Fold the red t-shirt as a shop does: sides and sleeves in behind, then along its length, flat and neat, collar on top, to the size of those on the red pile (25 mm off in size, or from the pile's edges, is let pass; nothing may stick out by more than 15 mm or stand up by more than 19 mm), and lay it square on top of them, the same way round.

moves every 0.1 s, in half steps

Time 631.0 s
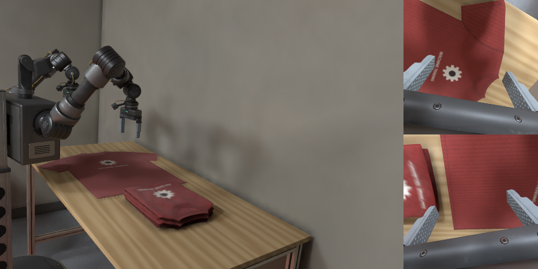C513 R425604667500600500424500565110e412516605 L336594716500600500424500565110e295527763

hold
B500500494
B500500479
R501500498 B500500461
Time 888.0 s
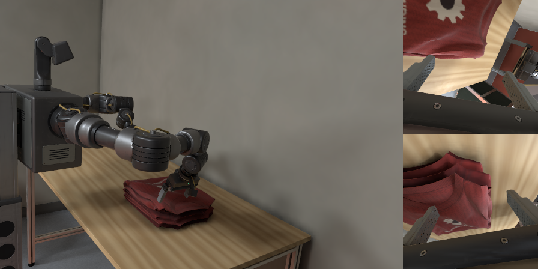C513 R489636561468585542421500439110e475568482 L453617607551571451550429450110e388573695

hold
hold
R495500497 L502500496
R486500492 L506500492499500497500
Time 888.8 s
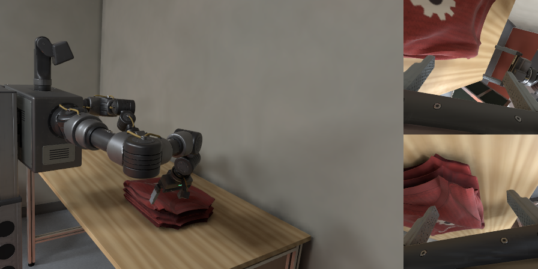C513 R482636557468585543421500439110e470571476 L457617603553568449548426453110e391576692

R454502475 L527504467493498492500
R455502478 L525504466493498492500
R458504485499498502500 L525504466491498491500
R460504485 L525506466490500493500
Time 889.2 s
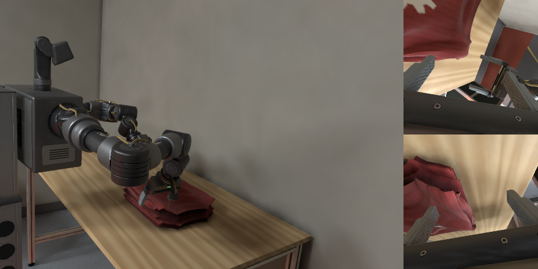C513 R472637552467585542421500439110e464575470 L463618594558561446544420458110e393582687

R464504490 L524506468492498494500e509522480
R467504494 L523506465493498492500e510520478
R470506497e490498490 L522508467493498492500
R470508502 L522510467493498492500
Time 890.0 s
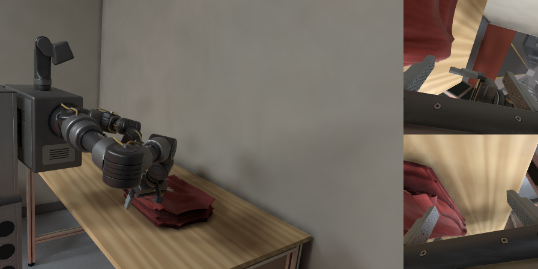C513 R460642553467585541421499439110e460576467 L473622580565548441536412467110e397593676

R476536515 L522512467496500495500
R476536515 L520514467497500496500
R478538515 L518516467496500495500
R482538517 L518518467496498495500
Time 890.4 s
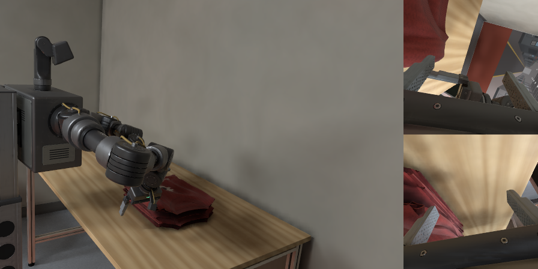C513 R455650556467585541421499439110e463575469 L478625573566545440533411470110e398597669

R491528516 L517516473497498496500
R500516513 L512514477499500497500
R506506510 L509510482499500497500
R510500507 L506506489
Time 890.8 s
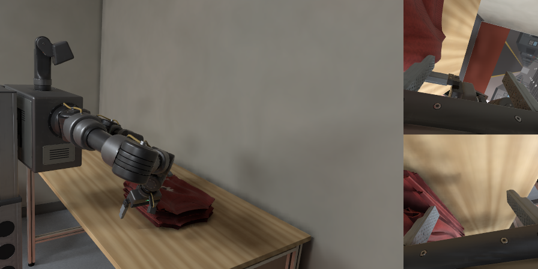C513 R455653558467585541421499439110e466574472 L480628568567543440532410471110e399600664

R506498506 L503502495498500499500
hold
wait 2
R500500500
hold
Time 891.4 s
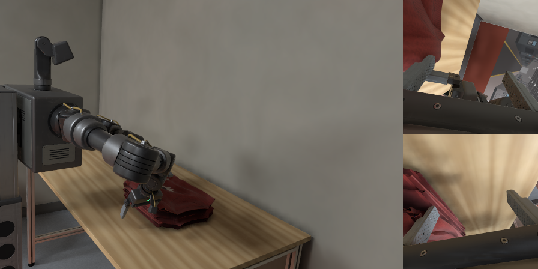C513 R456653559467585542421500439110e467574473 L481628567567542439531409472110e399600663

L497506501
L498510499
L498512499
L498510499
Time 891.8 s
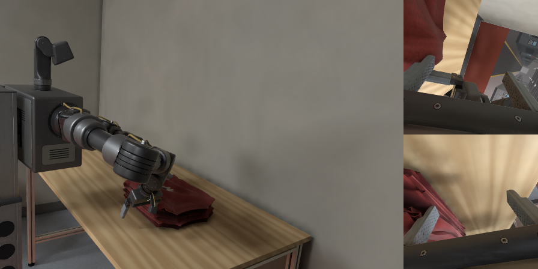C513 R456653559467585542421500439110e467574473 L481630567567542439531409472110e399602663

L498510499
L498510499
L498510499
L498510499
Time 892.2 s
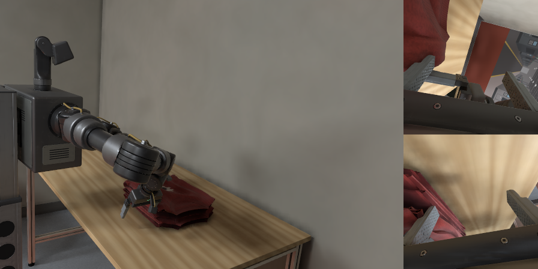C513 R456653559467585542421500439110e467574473 L480632567567542439531409472110e398603663

L498510499
L498510499
L500510500
L500508500
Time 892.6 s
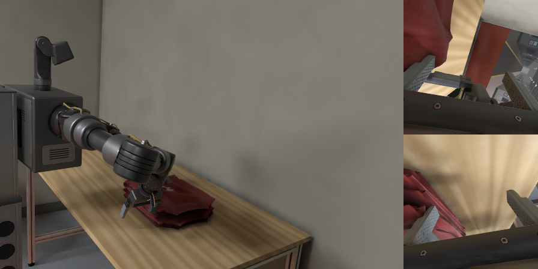C513 R456653559467585542421500439110e467574473 L480634567567542439531409472110e398604662

L500508500
L500508500
L497508501
L497506501
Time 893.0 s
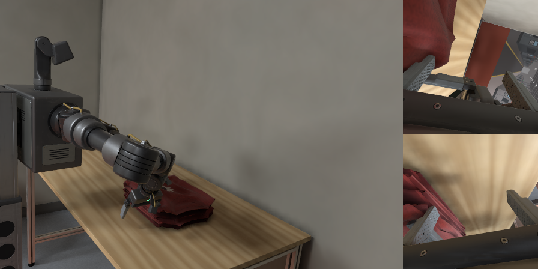C513 R456653559467585542421500439110e467574473 L480636567567542439531409472110e398605662

L500506500
L500508500
L500508500
L500508500
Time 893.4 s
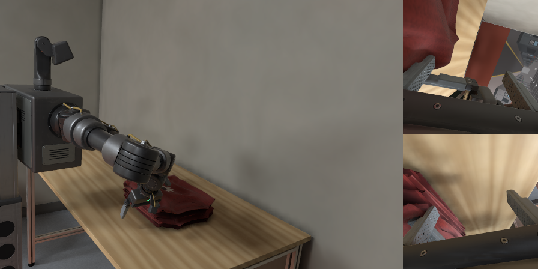C513 R456653559467585542421500439110e467574473 L480637567567542439531409472109e397606662

L500508500
L500500500
hold
hold
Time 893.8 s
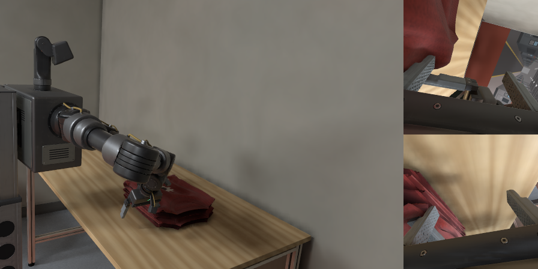C513 R456653559467585542421500439110e467574473 L480637567567542439531409472109e397606662

hold
hold
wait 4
R497500501 L499498502
R493498501502500501500 L499492502
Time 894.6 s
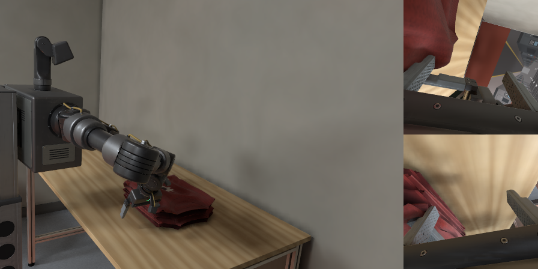C513 R456653559467585542421500439110e467574473 L480636567567542439531409472110e397606662

R487496502505500503500 L502484501
R483496502505500503500 L502478501
R481498506506500506500 L499474502
R480498512506500506500 L498474504
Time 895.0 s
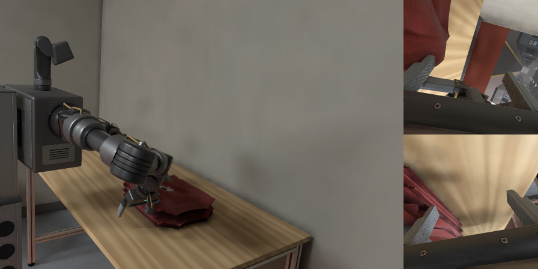C513 R452653560465582545421500439110e465574472 L480632567567542439531409471110e398604663

R479498518506500506500 L499480506500502500500
R475500521508500506500 L495486509
R474502523508500506500 L492490514
R476500523507500504500 L488492518
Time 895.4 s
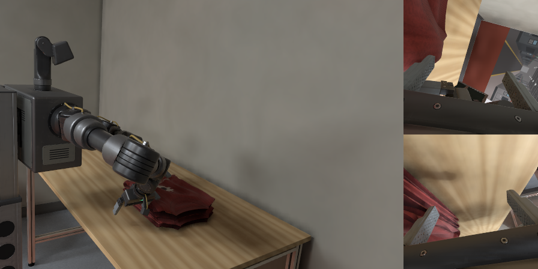C513 R448653564462578549421500439110e467574473 L479629569567542439531409471110e398602665

R479500523507500504500 L484492525
R480500521506500506500 L482494529
R483500518506500506500 L480496528
R490500515506500506500 L481498526
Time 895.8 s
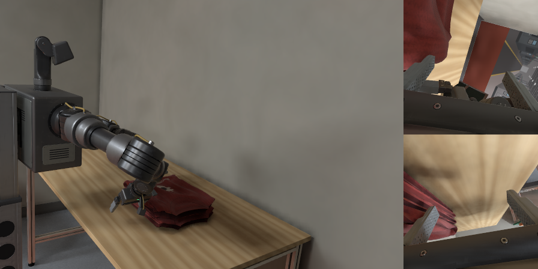C513 R443653569459574553421500439110e470574476 L475628575567542439531409471110e396602671

R498500512507500504500 L484500525
R505500512505500503500 L485502524
R510500512 L486506522
R511500513 L489506517
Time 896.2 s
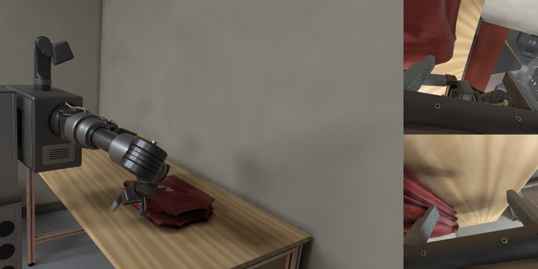C513 R444653572457572555421500438110e471574477 L472629580567542439531409471110e393603677

R510500512 L493506512
R507500508 L494504506
R504498505 L496502503
hold
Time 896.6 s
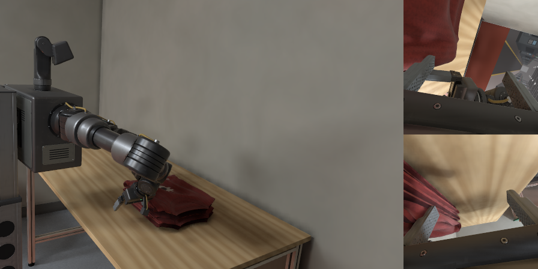C513 R446653573457572555421500439110e473574479 L471629581567542439531409471110e392604678

hold
hold
hold
L500502500
L497506501
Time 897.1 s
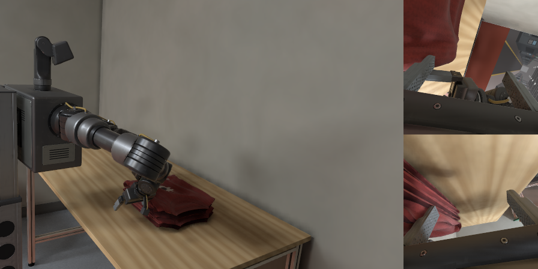C513 R446653573457572555421500439110e473573479 L471629581567542439531409471110e392604678

L497510501
L498512499
L498512499
L496510498498498499500
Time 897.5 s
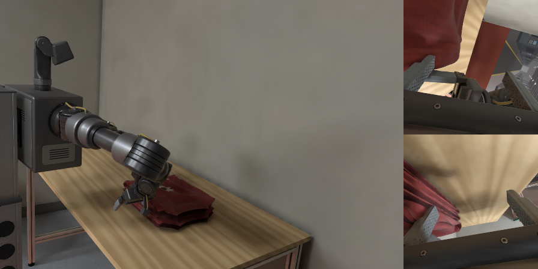C513 R446653573457572555421500439110e473573479 L471632581567542439531409471110e391606678

L498510499
L498510499
L497510501
L497510501
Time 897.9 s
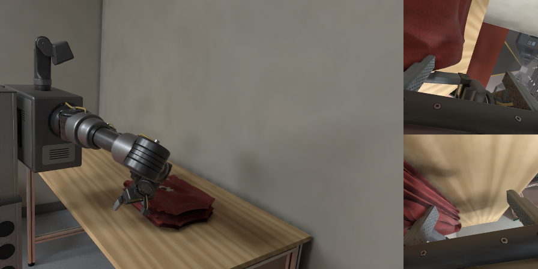C513 R446653573457572555421500439110e473573479 L470634581568542439531409472110e390608678

L500508500
L500506500
L498506499
L498508499
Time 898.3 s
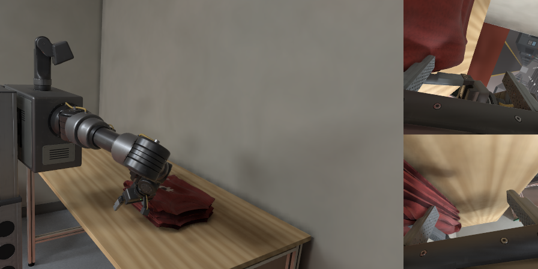C513 R446653573457572555421500439110e473573479 L470636581568542439531409472110e390609678

R500500500 L500508500
L500506500
L500506500
L500506500
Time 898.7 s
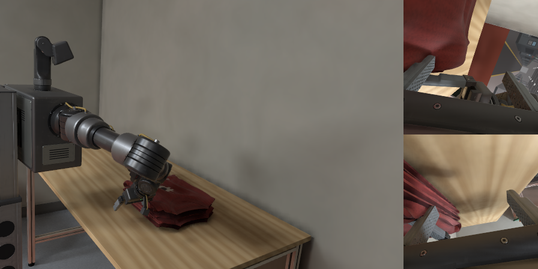C513 R446653573457572555421500438110e473573479 L470637581568542439531409472109e389610678

L500508500
L498508499
L498508499
L500500500
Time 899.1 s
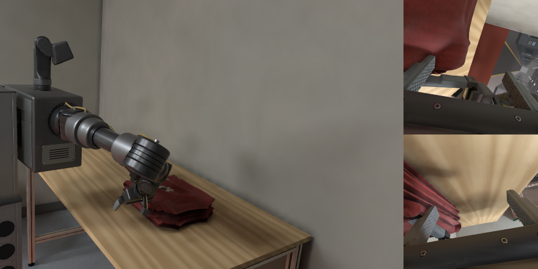C513 R446653573457572555421500438110e473573479 L470637581568541439531409472109e389610677

hold
hold
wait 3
R497500494 L498496499
R492500489 L498488499
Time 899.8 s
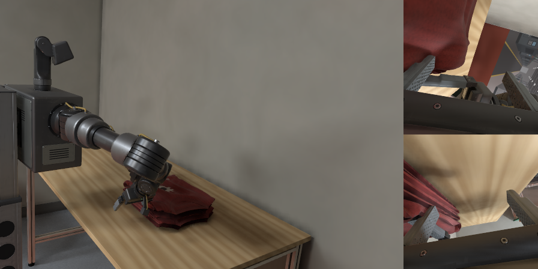C513 R446653573457572555421500439110e473574479 L470637581568542439531409472110e389610678

R492500482 L499474502
R492498477 L501464503502500501500
R497498471 L501464503
R502500467 L501470503501502503500
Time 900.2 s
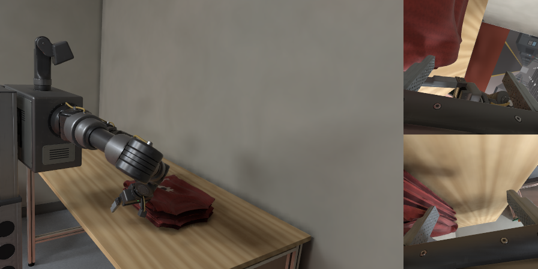C513 R444653568457572555421500439110e468574474 L470631581567543440531410471110e391605678

R508500464 L504478509
R514498462 L509486516501500503500
R521498461 L515490526
R527500458 L521490532504500502500
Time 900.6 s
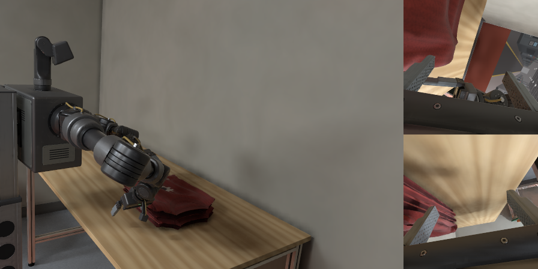C513 R447652560457572555421500439110e460574467 L472627585566544439533410471110e392602680

R533500456 L527492539504500502500
R538500455 L529494543503500504500
R538500459 L529498543
R535500464 L526498541502500501500
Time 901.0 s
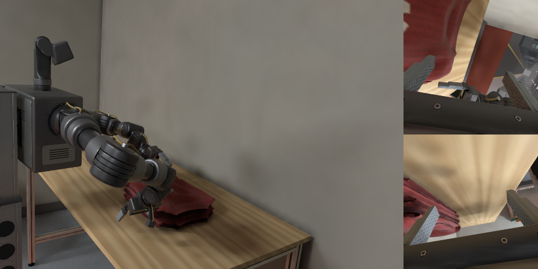C513 R455652550457572555421500439110e455574464 L478626593565546440535411469110e392598683

R527500476 L520500531502500501500
R517500484 L514498521
R509500491 L506498510
hold
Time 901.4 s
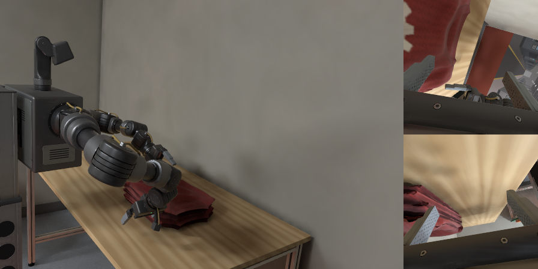C513 R459652546457572555421500439110e454573463 L481626598565547441535412468110e392596684

L500500500
hold
R500498500
R499492502 L501500503
R498484504498500499500 L502500508
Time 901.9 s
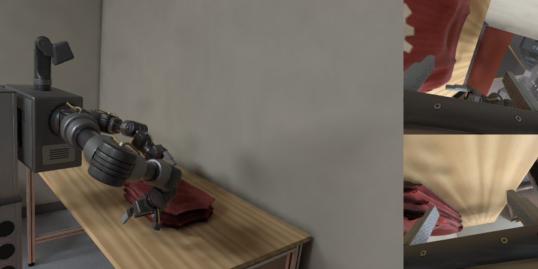C513 R459651546457572555421500439110e454573463 L482626598565547441535412468110e392596684

R499474506496500498500 L508500515502500501500
R499466511496500498500 L509502521
R499464515495500497500 L512504524502500501500
R500466521496500495500 L514506525501500503500
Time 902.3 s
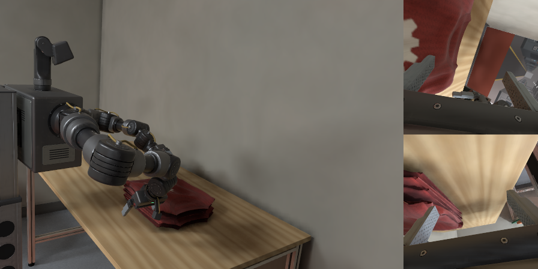C513 R459644549459575552421500439110e453573463 L484627603565548441536412467110e391595685

R502480526496500495500 L514508525501500503500
R505492530496500495500 L514510525
R508498536495500497500 L514512525502500501500
R510500541493500496500 L510514524502500501500
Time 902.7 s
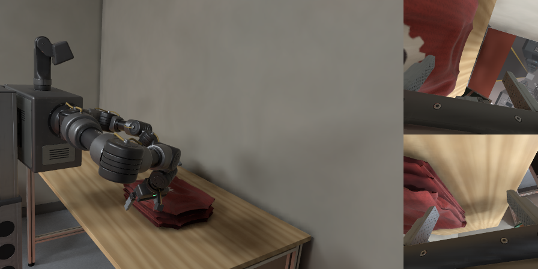C513 R460643556461578549421500439110e459572466 L487629608564550441537413467110e391594685

R509500546494500494500 L509518521
R513500548496500495500 L508520518
R514500546496500495500 L508520515
R512502541 L507518513
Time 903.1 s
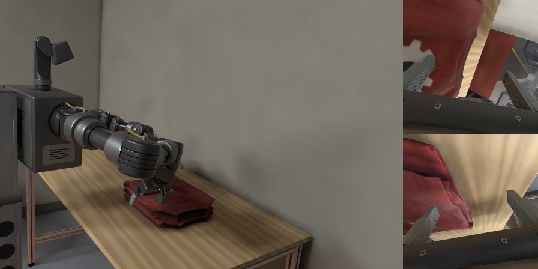C513 R463643565464581546421500439110e469571474 L489633612564550442537413466110e391596685

R509500530496500498500 L504514509
R507500522 L502510505
hold
R501500503501500498500
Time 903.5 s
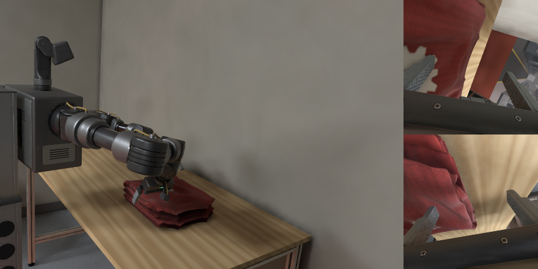C513 R464643569464582545421499439110e473571479 L489635613564550442537413466110e391597685

hold
L500500500
hold
L499502502
L500506500
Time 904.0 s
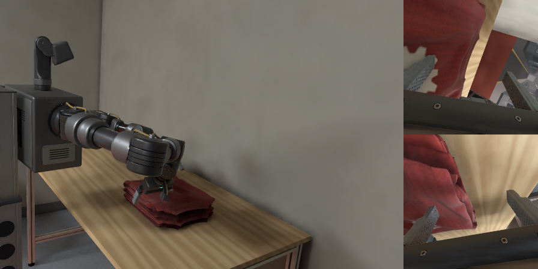C513 R464643569465582545421500439110e473571479 L489635613564550442537413466110e391597685

L500508500
L498506499
L498504499
L500504500
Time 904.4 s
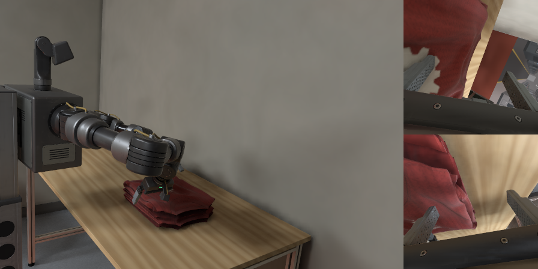C513 R464643569465582545421500439110e473571479 L489636613564550442537413466110e390598685

L499504502
L499504502
L500504500
L500506500
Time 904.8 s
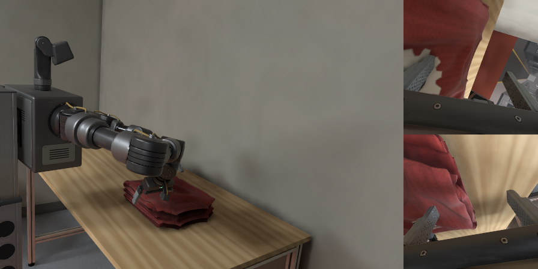C513 R464643569465582545421500439110e473571479 L489637613564550442537413466110e390598685

hold
L500504500
L500504500
L498506499
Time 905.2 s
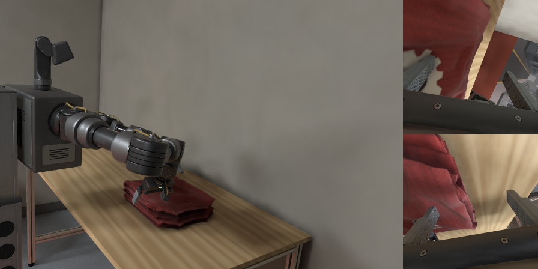C513 R464643569465582545421500439110e473571479 L489638613564550442537413467110e390599685

L500506500
L500506500
L500500500
hold
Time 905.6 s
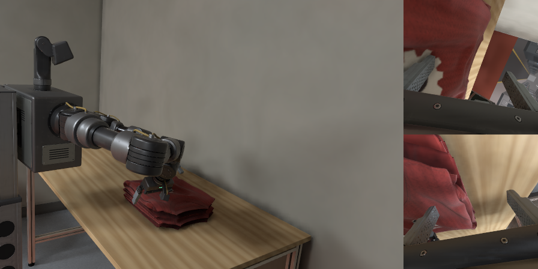C513 R464643569465582545421500439110e473571479 L489638613564550442537413466109e390599685

hold
hold
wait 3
R500504500
R500508500
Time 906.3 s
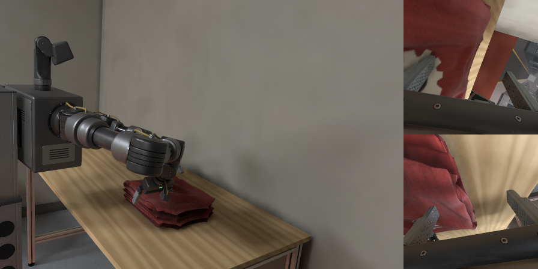C513 R464643569465582545421500439110e473571479 L489638613564550442537413466109e390599685

R500512500
R500512500
R500512500
R500512500
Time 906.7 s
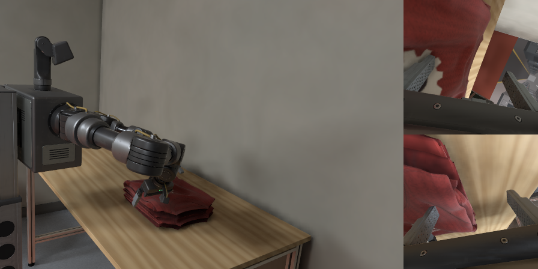C513 R464645569465582545421500439110e474571480 L489638613564550442537413466109e390599685

R500512500
R500510500
R500508500
R500506500
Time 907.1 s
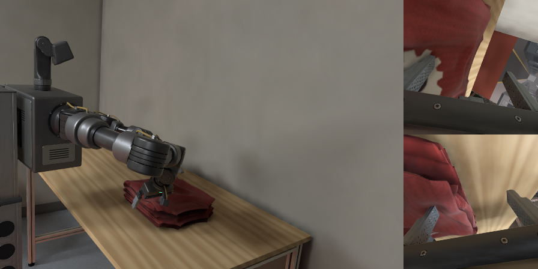C513 R464648569465582545421500439110e474572480 L489638613564550442537413466109e390599685

R500506500
hold
R500504500
R500504500
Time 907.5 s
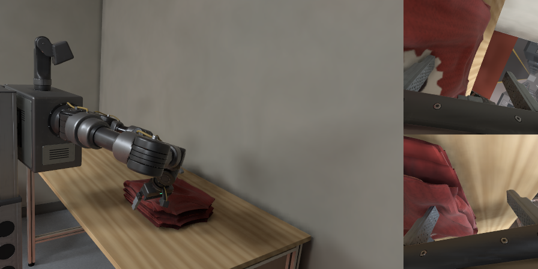C513 R464649569465582545421500439110e474572480 L489638613564550442537413466109e390599685

R500504500
R500504500
R499506502
R499506502
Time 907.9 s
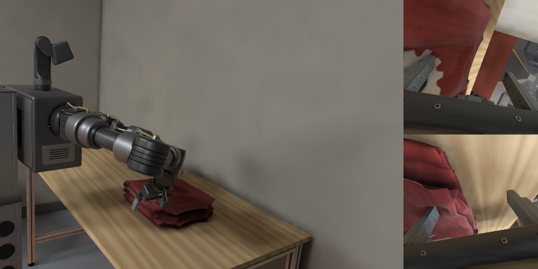C513 R464650569465582546421500439110e474572481 L489638613564550442537413466109e390599685

R500506500
hold
R500504500
R500500500 L500500500
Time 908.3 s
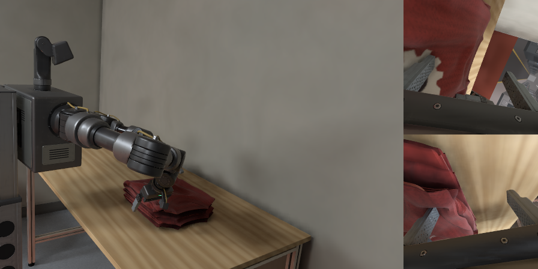C513 R464651569465582546421501439110e474572481 L489638613564550442537413466109e390599685

hold
hold
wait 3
R501500498
R500500496
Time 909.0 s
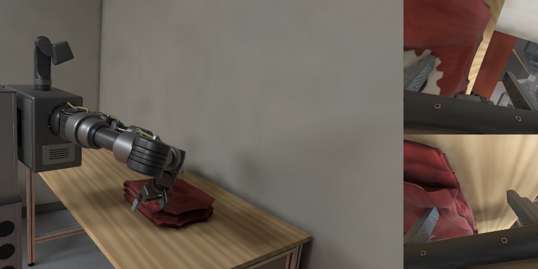C513 R464650569465582546421500439110e474572480 L489638613564550442537413466110e390599685

R499502493
R500502491
R500500491
R500500491
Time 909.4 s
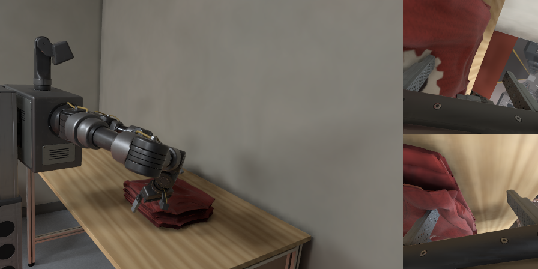C513 R464650567465582546421501439110e473572479 L489638613564550442537413467110e390599685

R499502493
R499502493
R498500492
R498500490
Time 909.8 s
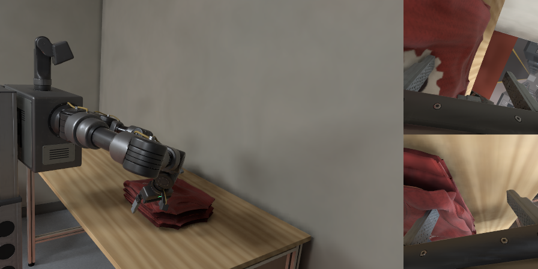C513 R464650566465582546421501439110e472572478 L489638613564550442537413467110e390599685

hold
hold
hold
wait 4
R500496500 L500492500
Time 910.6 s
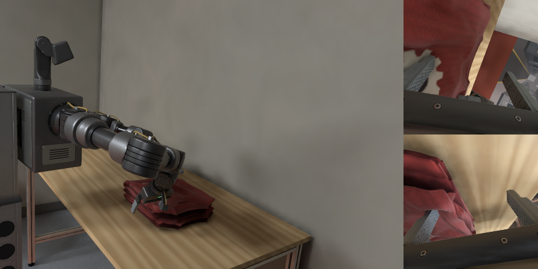C513 R464650565465582546421501439110e471572477 L489638613564550442537413467110e390599685

R500488500 L499480502
R499480497 L499468502
R499472497 L494460503502500501500
R504468497497500501500 L481460506504500505500
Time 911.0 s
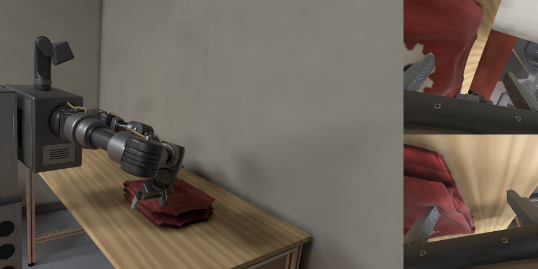C513 R464646565465582545421500439110e470571476 L488631613564551442538414466110e391595686

R508466498 L466462509506500506500
R521468495498500499500 L447466510505500507500
R532472490 L431470511507500508500
R538478489498500499500 L420478509507500508500
